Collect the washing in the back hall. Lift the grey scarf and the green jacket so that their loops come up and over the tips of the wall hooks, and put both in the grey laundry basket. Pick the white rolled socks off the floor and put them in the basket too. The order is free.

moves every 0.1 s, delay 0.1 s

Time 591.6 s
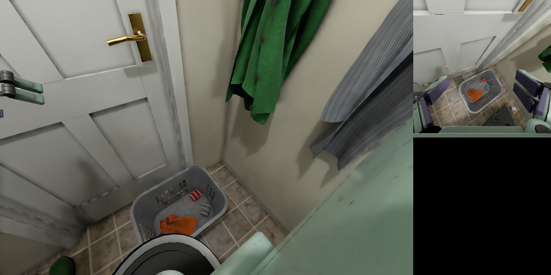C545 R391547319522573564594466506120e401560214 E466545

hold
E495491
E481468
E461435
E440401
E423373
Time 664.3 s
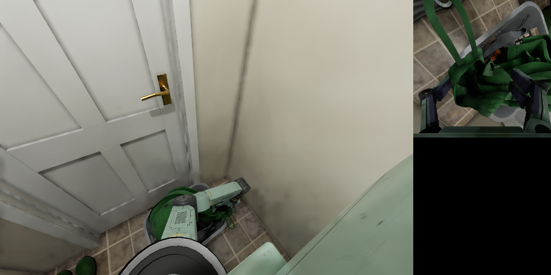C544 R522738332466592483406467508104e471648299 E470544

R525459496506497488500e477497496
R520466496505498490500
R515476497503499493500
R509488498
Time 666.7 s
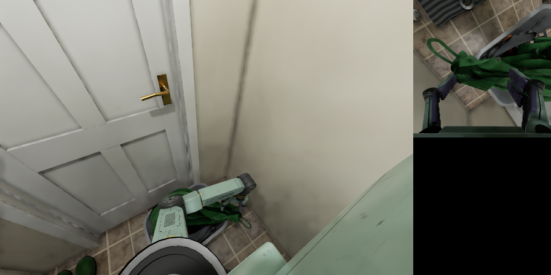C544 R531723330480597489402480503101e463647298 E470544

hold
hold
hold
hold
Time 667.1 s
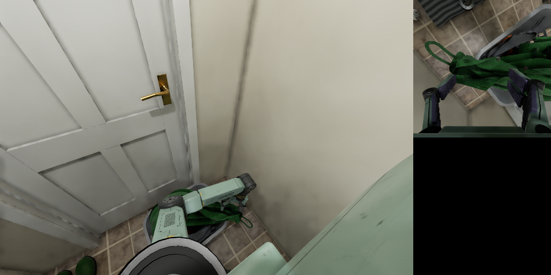C544 R531723330480597489402480503101e463647298 E470544

hold
hold
hold
hold
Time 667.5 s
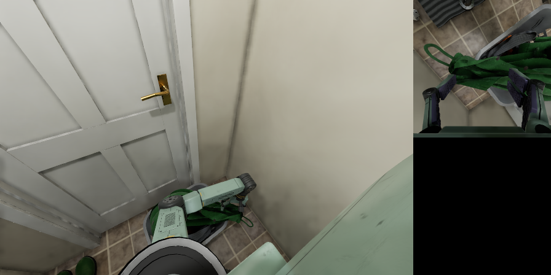C544 R531723330480597489402480503101e463647298 E470544

hold
hold
hold
hold
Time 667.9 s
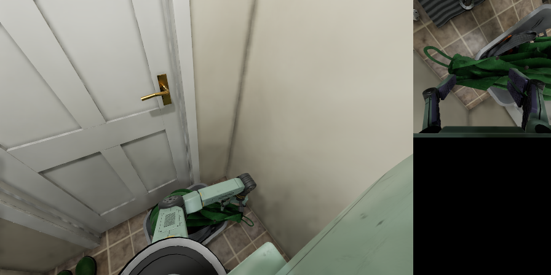C544 R531723330480597489402480503101e463647298 E470544

hold
hold
hold
hold
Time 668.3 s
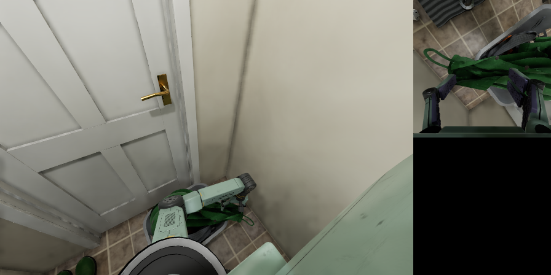C544 R531723330480597489402480503101e463647298 E470544

hold
hold
hold
hold
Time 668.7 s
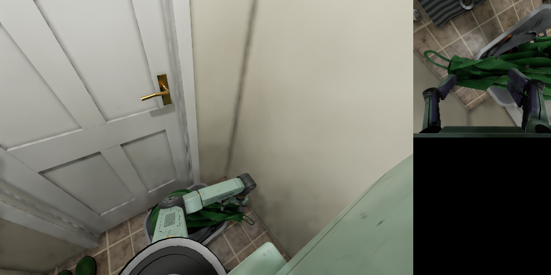C544 R531723330480597489402480503101e463647298 E470544

hold
hold
hold
hold
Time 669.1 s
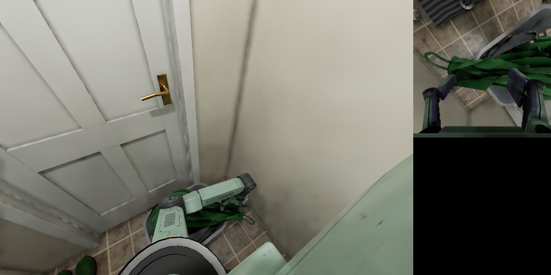C544 R531723330480597489402480503101e463647298 E470544

hold
hold
hold
hold
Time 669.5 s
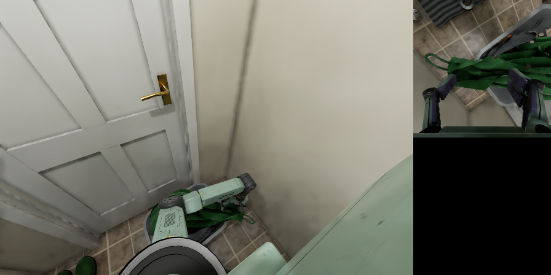C544 R531723330480597489402480503101e463647298 E470544

hold
hold
hold
hold
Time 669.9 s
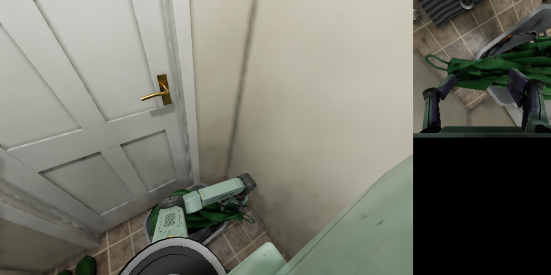C544 R531723330480597489402480503101e463647298 E470544

hold
hold
hold
hold
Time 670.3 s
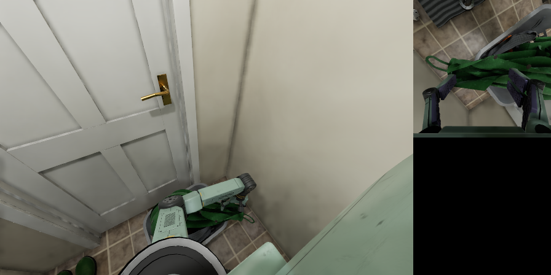C544 R531723330480597489402480503101e463647298 E470544

hold
hold
hold
hold
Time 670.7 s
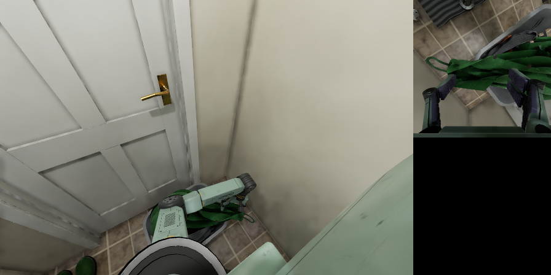C544 R531723330480597489402480503101e463647298 E470544

hold
R507498496502496500500
R515496491504491499500e504501501
R522495486506487499500e505497506
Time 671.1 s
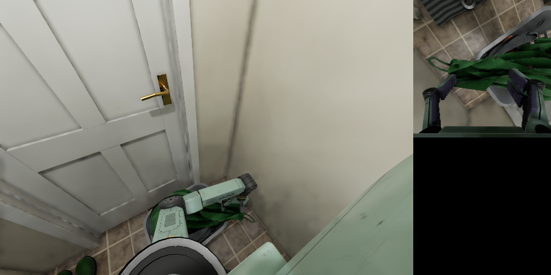C544 R534723329481598491402481497101e464648298 E470544

R525494485508484499500e508496507
R528494483508483499500e511496508
R529493482508482499497e513498506
R527493482508482499500e514497508
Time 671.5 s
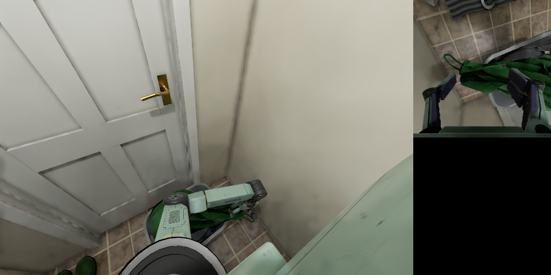C544 R545720322484599498405484472101e468646301 E470544

R527494482508482498500e515498506
R528494482508482497500e515497507
R528494480507483496500e515501502
R527494480507483494500e513503499
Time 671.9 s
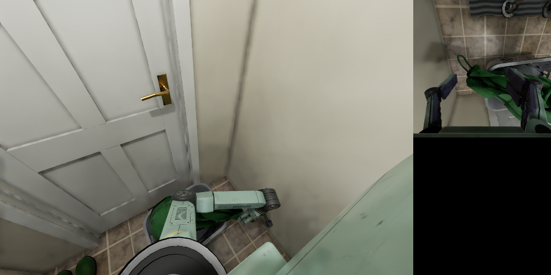C544 R556717314487599505415491448098e475645304 E470544

R527494479507483493500e511502500
R526495480507484491500e510500501
R525495479506484490500e509499502
R524495478506484489497e507500501
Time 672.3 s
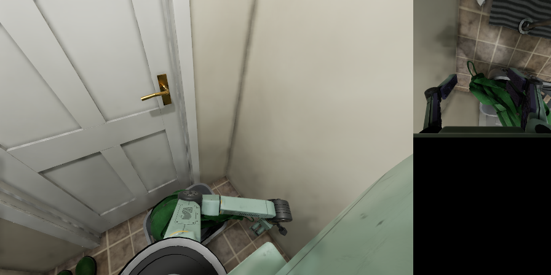C544 R567715305496599512430506429098e479646304 E470544

R524496478506485489500e508499502
R524496478505486487497e507500500
R522496479505487487500e507498503
R522496478505487486500e510495506
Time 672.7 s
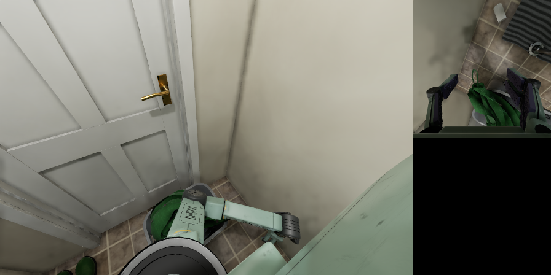C544 R576713297510597521448523418095e483646304 E470544

R522497478505487486500e513493508
R522497478504487485500e516493507
R522497476503488485500e519495505
R524497475502488485500e524493505
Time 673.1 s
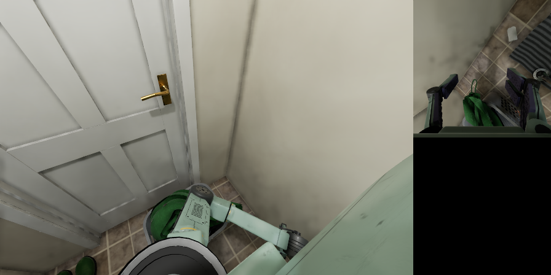C544 R585712287524592530470536412095e489643307 E470544

R527498473500488485500e534485510
R530499471495490485500e535484509
R531501469491493487500e530486506
R526503473486499491500e518488505
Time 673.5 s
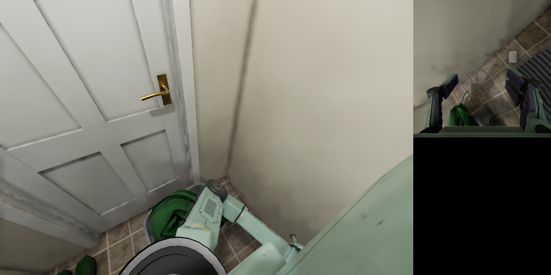C544 R597712275538588530490536407095e503638309 E470544

R522504478483503494500e507491505
R519505482481506496500
R517504484482507498500
R514503488485507498500
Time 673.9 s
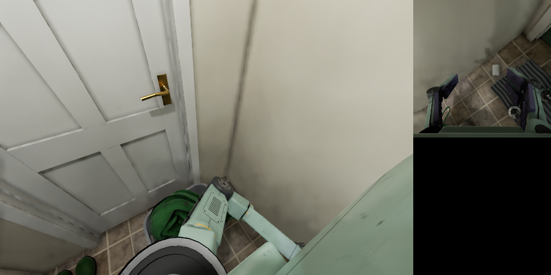C544 R605714267544589506486514402095e505636311 E470544

R510502492488505498500
R504501496
hold
R500500499499500500500
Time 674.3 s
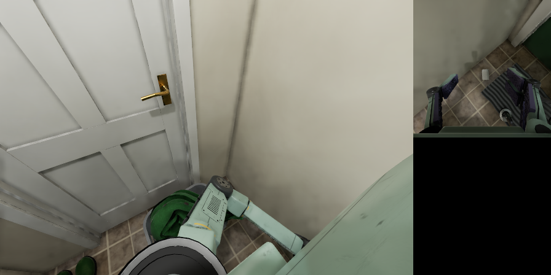C544 R608714265546589495482504402095e505635311 E470544

R500500500
hold
hold
R500502500
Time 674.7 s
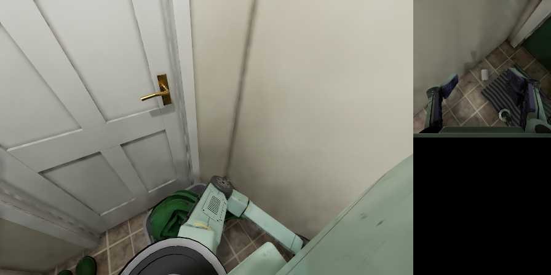C544 R608714265546589494482503402095e505635311 E470544

R500506500e501505500
R500511500e501511501
R500515500e500516501
R500518500e500519500
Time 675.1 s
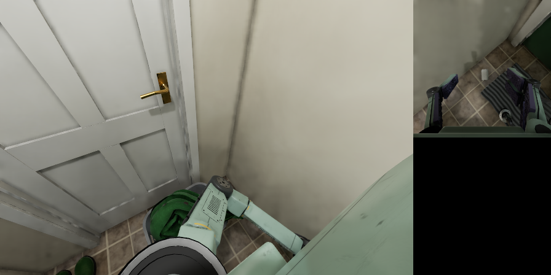C544 R608714265546589494482503402095e505635311 E470544

R500522500e500521499
R500526500e500523498
R500525500e500523499
R500523500e500523500
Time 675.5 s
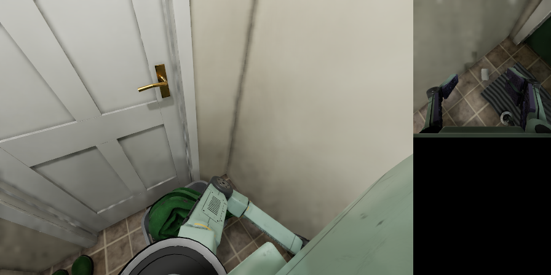C544 R608716264546589494482503402095e505636311 E470544

R500523500e500523500
R500523500e500522500
R500523500e500522500
R500523500e500523500
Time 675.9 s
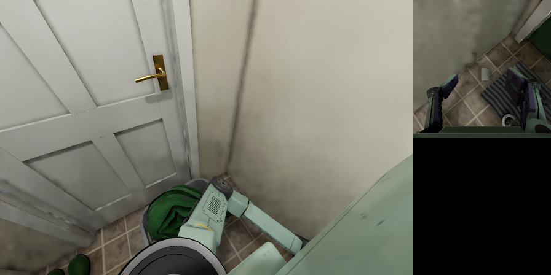C544 R608716265546589494482503402095e505636311 E470544

R500523500e500523500
R500522500e500523500
R500522500e500522500
R500522500e500522500
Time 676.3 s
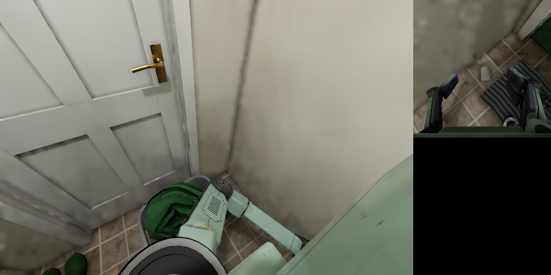C544 R608716265546589494482503402095e505634311 E470544

R500520500e500521500
R500520500e500521500
R500520500e500521500
R500522500e500521500
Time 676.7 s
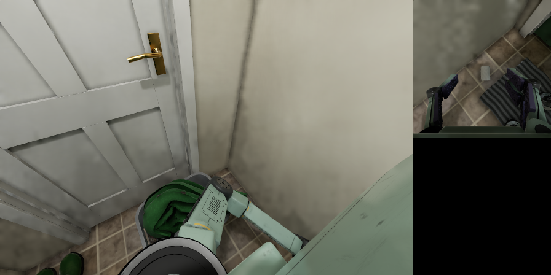C544 R608716265546589494482503402095e505636311 E470544

R500521500e500521500
R500521500e500521500
R500521500e500521500
R500520500e500520500
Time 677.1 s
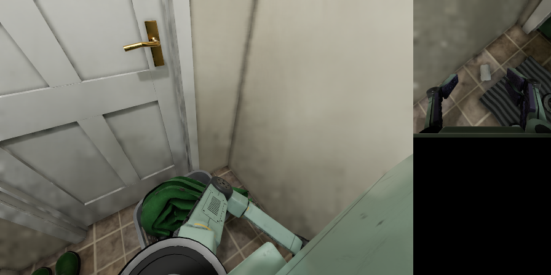C544 R608716265546589494482503402095e505636311 E470544

R500521500e500521500
R500521500e500521500
R500521500e500522500
R500521500e500521500
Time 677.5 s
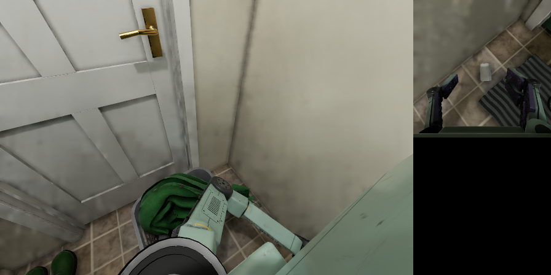C544 R608716265546589494482503402095e505635311 E470544

R500520500e500521501
R500522500e500522500
R500522500e500522500
R500521500e500521500
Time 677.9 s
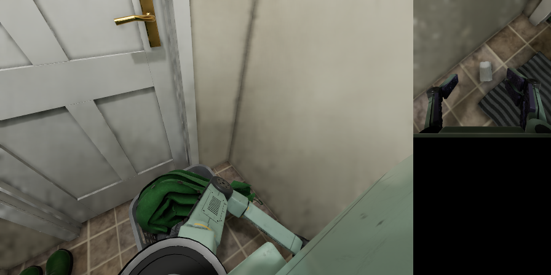C544 R608716264546589494482503402095e505635311 E470544

R500520500e500521501
R500516500e500520502
R500512500e500515502
R500507500e500509501
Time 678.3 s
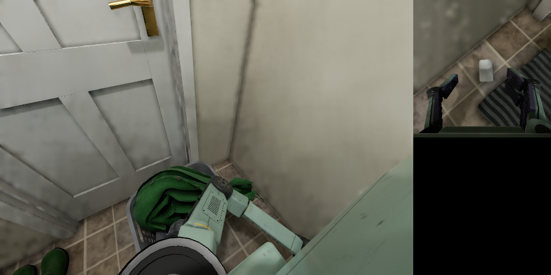C544 R608714264546589494482503402095e505635311 E470544

R500503500
hold
hold
hold
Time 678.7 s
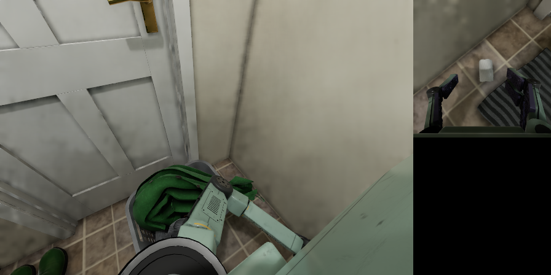C544 R608714265546589494482503402095e505635311 E470544

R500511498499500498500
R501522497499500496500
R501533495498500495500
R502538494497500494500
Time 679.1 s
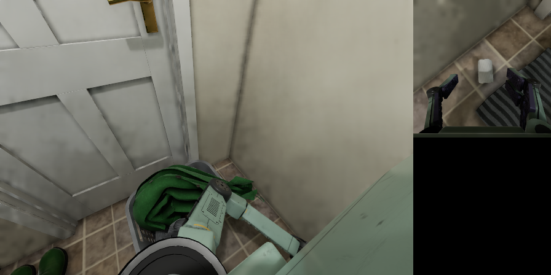C544 R609722263549587493482502402095e503639308 E470544

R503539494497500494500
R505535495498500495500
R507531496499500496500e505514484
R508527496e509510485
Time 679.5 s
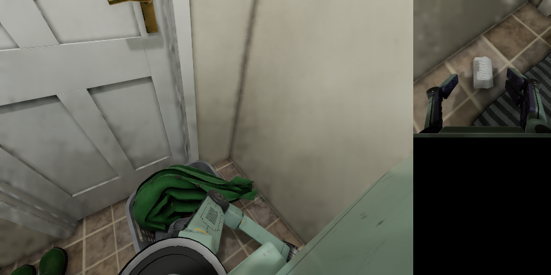C544 R611736261555583490482500402095e502647301 E470544

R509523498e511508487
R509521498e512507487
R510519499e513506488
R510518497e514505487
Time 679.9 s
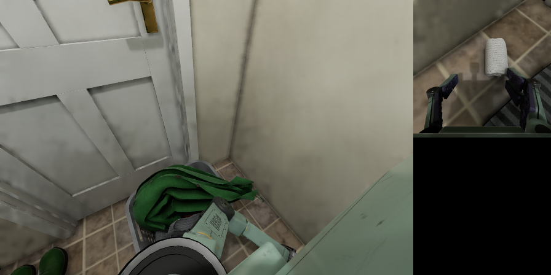C544 R615746260556582490482500402095e508650296 E470544

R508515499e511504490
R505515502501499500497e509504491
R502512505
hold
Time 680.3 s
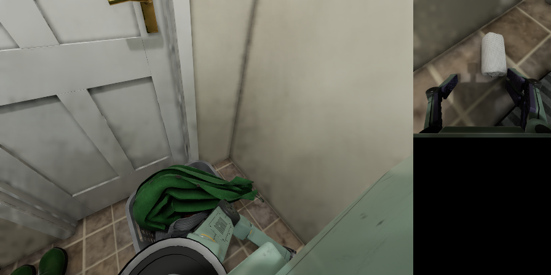C544 R617750260557582489482499402094e511651293 E470544

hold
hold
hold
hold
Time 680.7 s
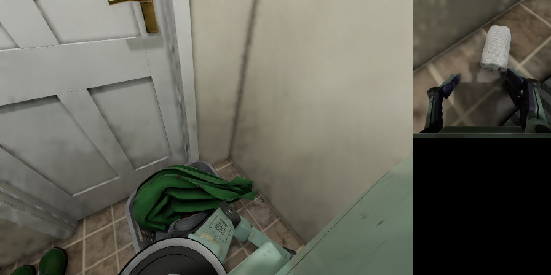C544 R617750260556582490482500402094e511651292 E470544

hold
R499499497500504500500
R498497494500509500504
R500495490500514499500
R503496487500515499500
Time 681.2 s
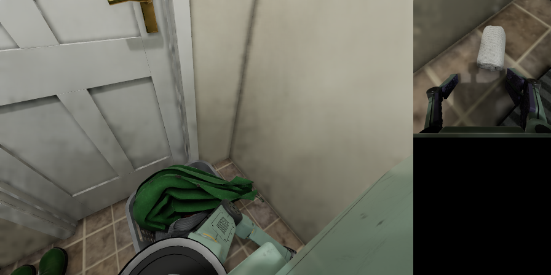C544 R617749257556582484471500404098e514647296 E470544

R512498487500510499500
R520500488499505500500
R525502489
R527502490500500500496
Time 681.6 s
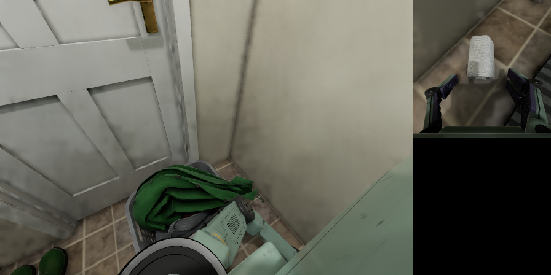C544 R624749252554581478462500407098e526642294 E470544

R525503490e529495481
R524503490e529493480
R520502493e524494482
R515501494e517496486
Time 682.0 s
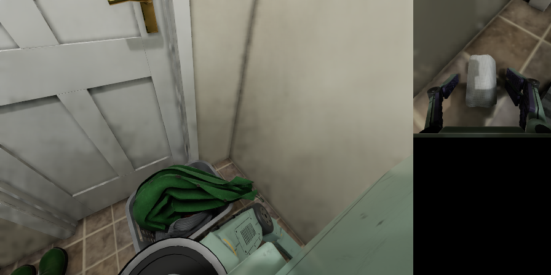C544 R633750248554581478462500407094e538640286 E470544

R509500498
R503500499
hold
R499501500500500500460
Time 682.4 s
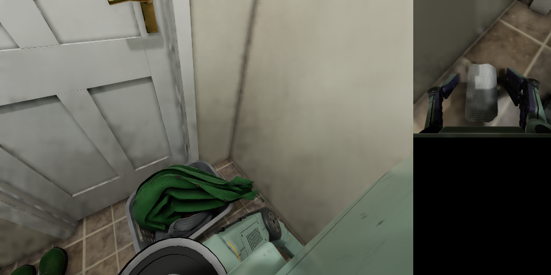C544 R636750248554581478462500407094e540639284 E470544

R500500500500500500460
R500500500500500500460
R500500500500500500460
R500500500500500500460
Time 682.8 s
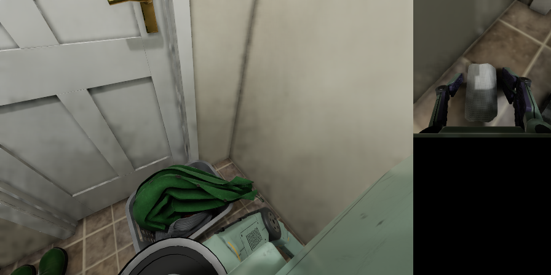C544 R636750248554581478462500407075e540639284 E470544

R500500500500500500460
hold
hold
hold
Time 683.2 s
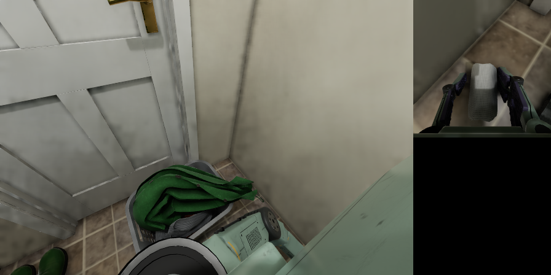C544 R636750248554581478463500407060e540639284 E470544

hold
hold
hold
hold
